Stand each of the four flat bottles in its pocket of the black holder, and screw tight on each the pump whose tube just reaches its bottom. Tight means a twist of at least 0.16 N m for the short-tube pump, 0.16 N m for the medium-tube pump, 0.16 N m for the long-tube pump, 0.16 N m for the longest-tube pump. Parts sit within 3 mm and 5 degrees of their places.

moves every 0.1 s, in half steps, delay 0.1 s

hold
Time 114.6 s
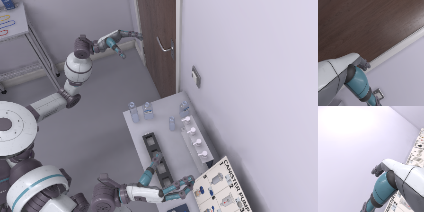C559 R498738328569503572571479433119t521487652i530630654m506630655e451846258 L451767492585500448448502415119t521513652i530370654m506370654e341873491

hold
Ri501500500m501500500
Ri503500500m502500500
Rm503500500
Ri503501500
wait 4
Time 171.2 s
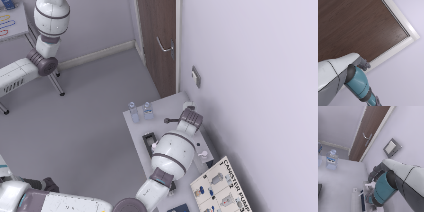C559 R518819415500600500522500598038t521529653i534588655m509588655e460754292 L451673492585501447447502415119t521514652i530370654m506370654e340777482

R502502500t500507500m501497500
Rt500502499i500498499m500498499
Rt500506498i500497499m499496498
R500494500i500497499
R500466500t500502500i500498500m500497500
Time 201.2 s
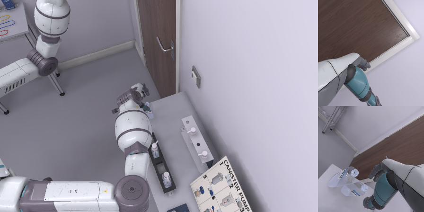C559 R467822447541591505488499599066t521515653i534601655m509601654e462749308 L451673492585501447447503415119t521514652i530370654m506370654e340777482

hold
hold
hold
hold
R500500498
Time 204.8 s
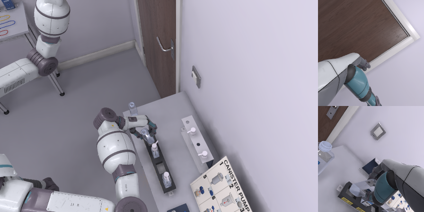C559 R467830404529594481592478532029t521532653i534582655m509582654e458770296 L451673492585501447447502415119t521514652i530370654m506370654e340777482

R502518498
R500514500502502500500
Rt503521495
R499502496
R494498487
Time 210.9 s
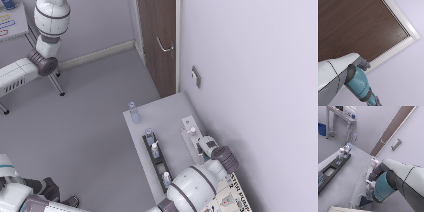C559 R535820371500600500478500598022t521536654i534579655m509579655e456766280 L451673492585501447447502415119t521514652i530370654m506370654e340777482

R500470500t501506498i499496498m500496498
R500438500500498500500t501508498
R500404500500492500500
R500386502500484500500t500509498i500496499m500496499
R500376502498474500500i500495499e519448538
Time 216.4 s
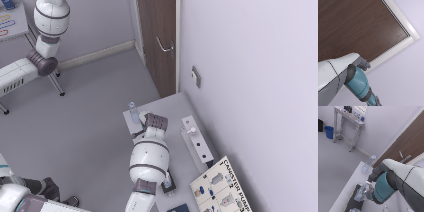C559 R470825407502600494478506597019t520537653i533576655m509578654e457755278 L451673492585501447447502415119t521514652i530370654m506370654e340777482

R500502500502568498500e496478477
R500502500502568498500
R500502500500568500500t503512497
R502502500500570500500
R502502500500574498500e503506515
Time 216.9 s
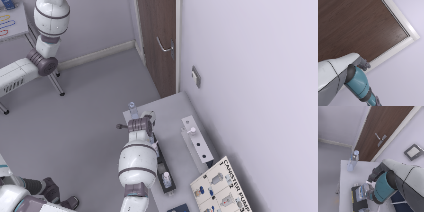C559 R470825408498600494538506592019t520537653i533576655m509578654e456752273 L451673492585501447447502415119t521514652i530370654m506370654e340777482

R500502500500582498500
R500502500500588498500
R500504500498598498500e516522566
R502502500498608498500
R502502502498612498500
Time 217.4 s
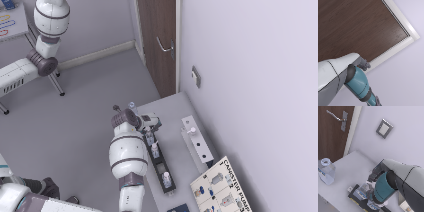C559 R470825407495600498593505537019t521537653i533576655m509578654e458756281 L451673492585501447447502415119t521514652i530370654m506370654e340777482

R502502502496612499500e512530610
R500502500496592499500
R500502500496564497500
R498502500496534497500
hold
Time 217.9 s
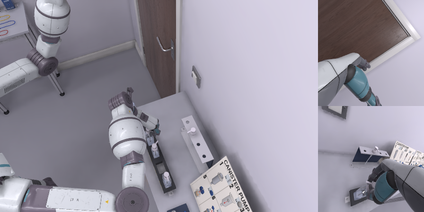C559 R470825408495600502592505461019t521537653i533576655m509578654e460763303 L451674493585501447447502415119t521514652i530370654m506370654e340777482

hold
hold
Rt503510498m500496499
R500504498t501504499i500498499m500498499
R496506497499500496500t500499500i500501500m500500499
R494506497498498491500m500501500
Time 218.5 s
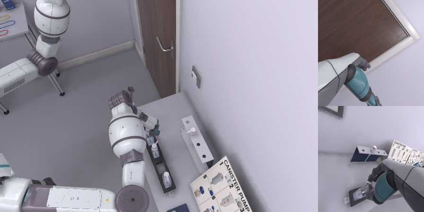C559 R470825408496600501591504459020t521536653i534576654m509578654e460763305 L451673492585501447447502415119t521514652i530370654m506370654e340777482

R494506497497488493500t500499500i500501500
R498504498499474496500i500501500m500501500e502486478
R502502498500448500500t500498500i500502500m500503500
R502500498502420500500t500494500i499508500m500507500
R503498496504400501500t500490500i500512500m500510500e490466392
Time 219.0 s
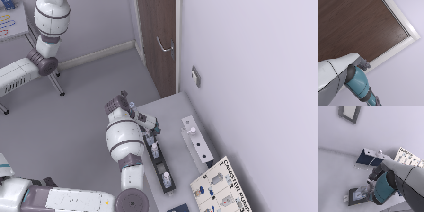C559 R470826407500600499599500486025t521534653i534579655m509581654e460761301 L451673493585501447447502415119t521514652i530370654m506370654e340777482

R501498496504392501500t500489500i500513500m500511500
R501498496504394503500t500489500i500511500m500511500
R502498498504402503500i500508500m500508500e480472413
R504496501506412503500
R504496503506422503500e490468457
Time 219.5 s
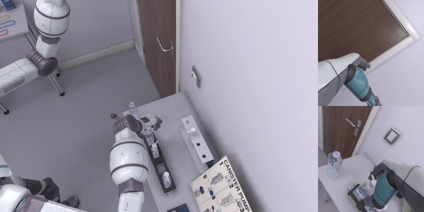C559 R470826407501600498571501571056t521519653i533596655m509596654e457754276 L451673492585501447447502415119t521514652i530370654m506370654e340777482

R502500500504428503500e498454479
R504498501504432503500e503442496
R506496501504438503500e503454505
R506496503504442503500
R502500502502442502500
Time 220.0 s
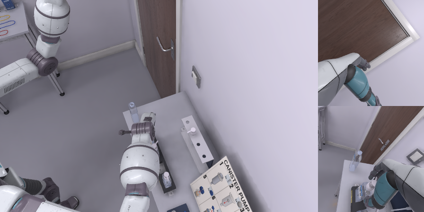C559 R470826407501600499516501599058t521519653i533597655m509597654e456742272 L451673492585501447447503415119t521514652i530370654m506370654e340777482

R502500502500442502500e508502522
R504498503500440502500
R503496505502438502500e511510539
R501496504502436502500
R499498504500428502500
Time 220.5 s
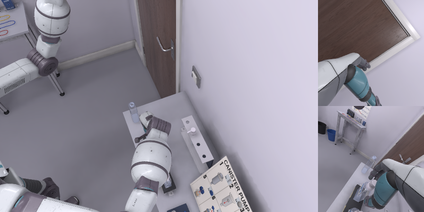C559 R471826407501600500462500592058t521519653i533597655m509597654e458744278 L451673492585501447447502415119t521514652i530370654m506370654e340777482

R499500504498414502500e515522580
R499500504500402502500
R499498506500392502500e515512615
R497502506498386502500
R499498508496384501500e507498627
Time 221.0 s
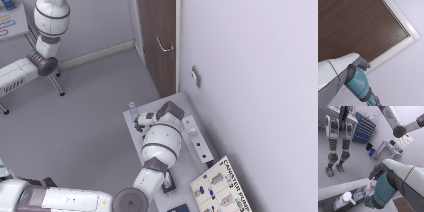C559 R470827407501600502405500531058t521519653i533597655m509597654e462749298 L451674492585501448448502415119t521514652i530370654m506370654e340777482

R497498504496394499500e499490612
R497498504496414499500
R498496502496436499500
R498500500496458499500
R500500500496478499500
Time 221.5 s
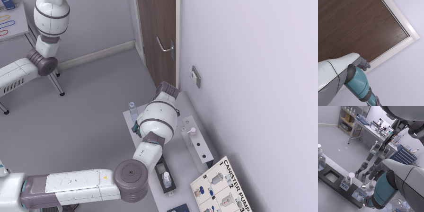C559 R470826408500600501411500455058t521519653i533597655m509597654e462748321 L451673492585501447447502415119t521514652i530370654m506370654e340777481

R502498502498490498500
R500500500
hold
hold
hold
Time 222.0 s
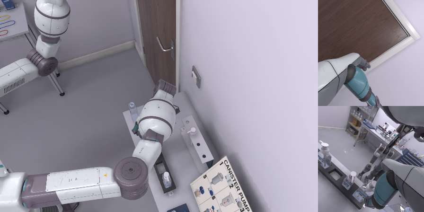C559 R470826408501600500414500448058t521519653i533597655m509597654e461748324 L451673492585501447447502415119t521514652i530370654m506370654e340777481

Rt501502500i500499500
R500502502t501506500i500495500m500496500
Rt500509500i500492500m500493500
Rt500511500i500490500m500490500
Rt500510500i500489500m500489500
Rt500509500i500489500m500489500
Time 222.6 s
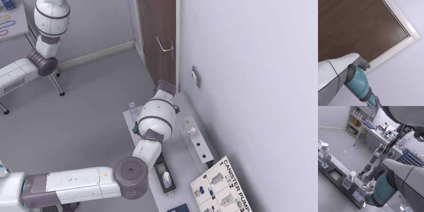C559 R470826408501600500414500449042t521527653i533590655m509590654e461748324 L451673492585501447447502415119t521514652i530370654m506370654e340777481

Rt500509500m500489500
Rt500507500i500494500m500496500
R500500500500508500500t500502500i500496500m500496500
R500500500500520500500t501507497i499494498m500497498e502496488
R502502498500542500500t502518494i498489496m500492496
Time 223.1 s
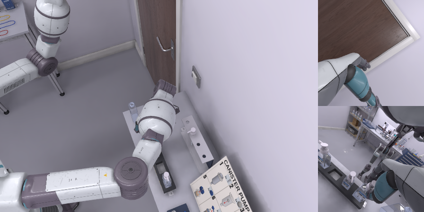C559 R470826408501600500413501450021t521537653i534579655m509578654e461748324 L451673492585501447447502415119t521514652i530370654m506370654e340777481

R502500498500564498500t503523492i498488496m500491496
R502500498502588500500t503524492i498488496m499491496e505504421
R503500496502604500500t504525491i498487495m499490496
R503500494502610500500t504524492e497500385
R501500496504610501500i498487496
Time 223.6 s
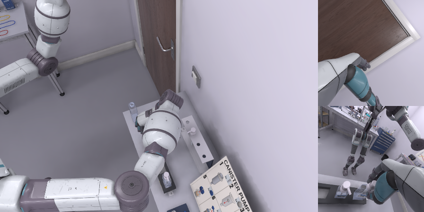C559 R470827408502600499401502512017t520539652i533577654m508576653e462749309 L451674492585501447447502415119t521514652i530370654m506370654e340777482

R501498496504606499500e485488383
R501500496504602499500
R500498498504590499500t505522493i498488496m500491497e484478414
R498500498504576501500t505521493
R498500498504568499500m500492497
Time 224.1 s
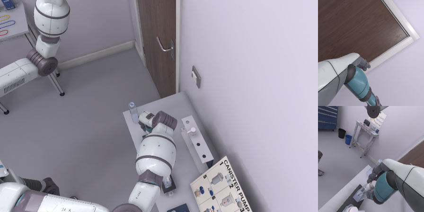C559 R471826407501600498451502587017t520539652i534577654m508576653e459745283 L451673492585501447447502415119t521514652i530370654m506370654e340777482

R500500498502564498500t504520493e489472459
R498500498502560498500i498489496
R498500498502556498500t503519494m500493497
R496500497502554498500
R498500500500556498500t503520494
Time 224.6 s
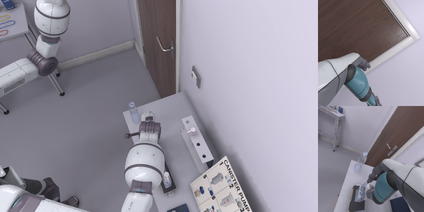C559 R471826407500600500506500600018t521539652i534578654m509576653e457740274 L451673492585501447447502415119t521514652i530370654m506370654e340777482

R498500500500560498500
R498500500500562498500t504521493i498488496m499492497
R498500498500562498500
R498500500500568498500
R498500500498578498500
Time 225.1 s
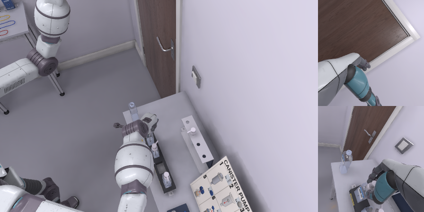C559 R470827407500600500556500583018t521539652i533577654m508576653e457742273 L451673492585501447447502415119t521514652i530370654m506370654e340777482

R498500502498586498500t504522493e518516566
R497500504498598498500
R497502504496608497500e522518610
R497502504496610499500
R497500504496612499500e510526622
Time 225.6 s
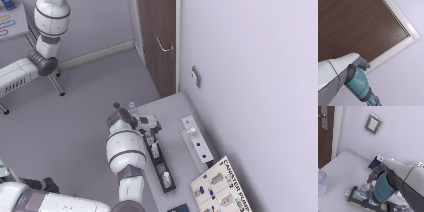C559 R470827407500600502599500515017t521539652i533577654m508576653e461748290 L451673492585501447447502415119t521514652i530370654m506370654e340777482

R495502503494612499500e506522621
R495502503494606499500e503488616
R497502504494582499500e501462594
R500500502494556499500e500456565
R498500500496530501500
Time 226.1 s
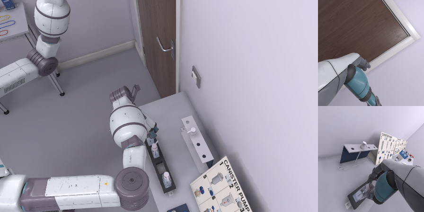C559 R469827408501600502571501429017t521539652i533578654m508576653e462748317 L451673492585501447447502415119t521514652i530370654m506370654e340777482

hold
hold
hold
R500500500t503515496i499491498m500494498e499486504
R500498500t501505499i500497499m500498499e501478506
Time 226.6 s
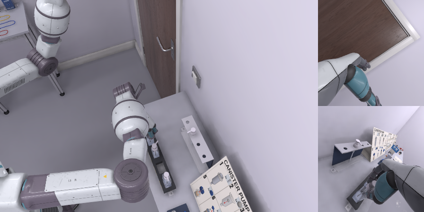C559 R469827408501600500561500421017t521539652i533578654m508576653e462745321 L451673492585501447447502415119t521514652i530370654m506370654e340777482

Rt500499500i500501500m500501500e501478504
R500500500500496500500
R500498500500488500500i499501500m500501500e501482496
R500500498500478500500t500499500i500501500m500501500
R500498498500466500500t500497500i500503500m500503500
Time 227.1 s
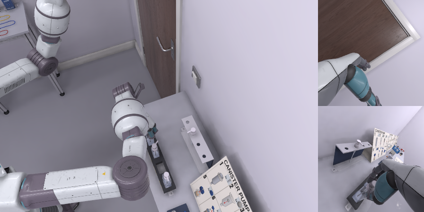C559 R469827408501600500564500423021t521537652i534580654m508578653e462740322 L451673492585501447447502415119t521514652i530370654m506370654e340777482

R500500498500458500500t500492500i500508500m500509500
R500498498500454500500t500489500i500511500m500512500
R500500500502448500500t500488501i500512500m501513501e500480459
R500500498502428500500t500489501i500510500m501511501
R500500498502406500500
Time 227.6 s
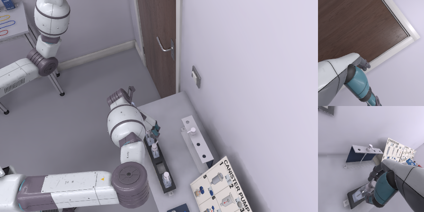C559 R469827407501600500588499453044t521526653i534591654m508590654e463736314 L451673492585501447447502415119t521514652i530370654m506370654e340777482

R501502494502396500500
R501500496502394500500t501499500
R503498496502394502500e483494385
R502498498504396503500
R504498501506408503500e481490419
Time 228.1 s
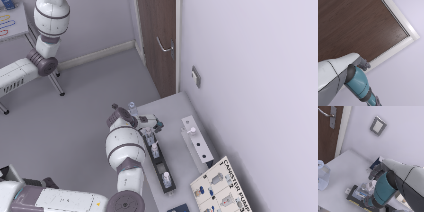C559 R470827407501600498591500542057t521519653i534597654m509597654e461734289 L451673492585501447447502415119t521514652i530370654m506370654e340777482

R504498501504422503500
R504498501504430503500
R502502500504438503500e493480480
R502500500504448503500
R504498501502454502500
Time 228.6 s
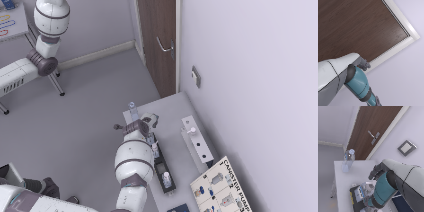C559 R470827407502600499540500592057t522519653i534597654m509597654e457730277 L451674492585501447447502415119t521514652i530370654m506370654e340777482

R504500501500454502500
R502500502500454502500e503512507
R501498504502452502500
R502502500499452504500
R502500502499450504500
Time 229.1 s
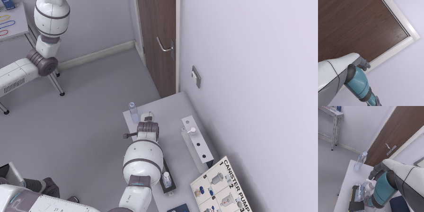C559 R470826407502600500498500600057t522519653i534597654m509597654e458730277 L451673492585501447447502415119t521514652i530370654m506370654e340777482

R502500502500448502500
R502500502500440502500
R500500502500430502500
R499500504500422502500e514524566
R499502504498408502500
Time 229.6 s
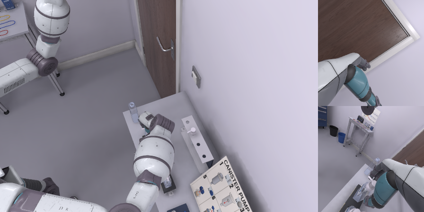C559 R471826407502600500447501585057t522519653i534597654m509597654e460739284 L451673492585501448448502415119t521514652i530370654m506370654e340777482

R499500506498398502500e514514608
R497502506498394502500
R499500504496392501500e506502619
R498502502494392499500
R497500504496392497500e497492605
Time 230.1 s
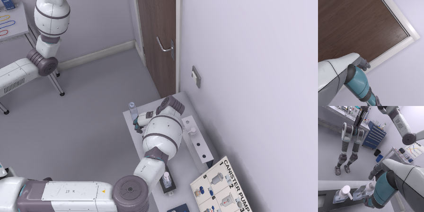C559 R470827408500600502401500510057t522519653i534597654m509597654e463743309 L451673492585501448448502415119t521514652i530370654m506370654e340777482

R498498502496392497500
R498498502494398497500e492482578
R496502499494416497500
R498500500496436497500
R502498500496458497500e496486524
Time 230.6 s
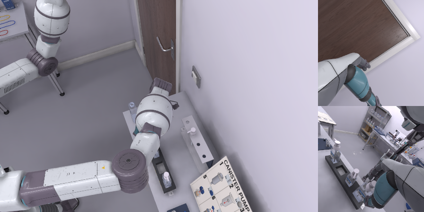C559 R469827408500600502431501427057t522519653i534597654m509597654e461741329 L451674492585501447447502415119t521514652i530370654m506370654e340778482

R502498500496476497500
hold
hold
R500500500500500500500
hold
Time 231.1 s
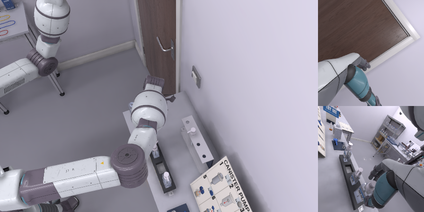C559 R470827408501600500448500414057t522519653i534597654m509597654e461739332 L451673492585501447447502415119t521514652i530370654m506370654e340777482

hold
R500502500t500503500i500498500m500498500
R500504500t500507500i500494500m500494500
Rt500510500i500491500m500491500
Rt500511500i500490500m500489500
Rt500511500i500489500m500489500
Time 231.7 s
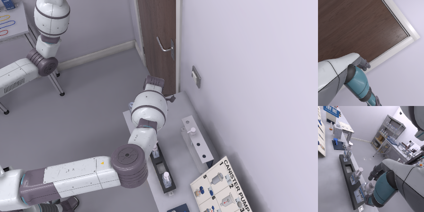C559 R470827408501600500448501414046t522525654i534591654m509591655e461739332 L451673492585501447447502415119t521514652i530370654m506370654e340777482

Rt500510500i500489500m500489500
Rt500511500i500489500m500489500
R500500500500502500500t500501500i500498500m500499500
R500500500500508500500t501512496i499495498m499496497
R500502500500518500500t503526490i498489495m499490494
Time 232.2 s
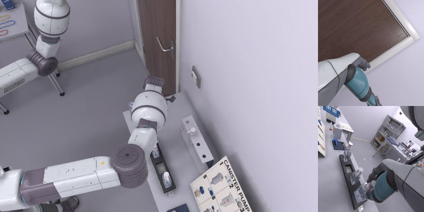C559 R470827408501600500448501415021t521536654i534579655m509577655e461739332 L451673492585501447447502415119t521514652i530370654m506370654e340777482

R502500500500542500500t504534486i497483494m499485493
R502500500500566500500t503529489m499488495e505510474
R504500501500588500500t503523492i498484495m500489496
R504500499502602500500t503526490i497482494m500488495e509512432
R505500497502610500500t504530488i497481494m500486495
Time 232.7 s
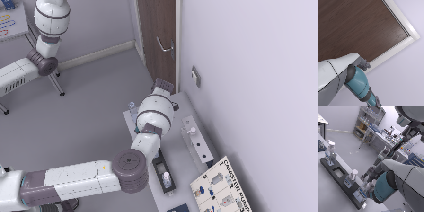C559 R470827409501600499415501447017t521540652i534580654m508576653e462742327 L451673492585501447447502415119t521514652i530370654m506370654e340777482

R503498496502612500500t505532487i497480494m499485494e505504397
R503498496502612500500m499486494
R503498496504612501500e494494381
R501500496504610501500i496481493
R501498496504606499500e484480389
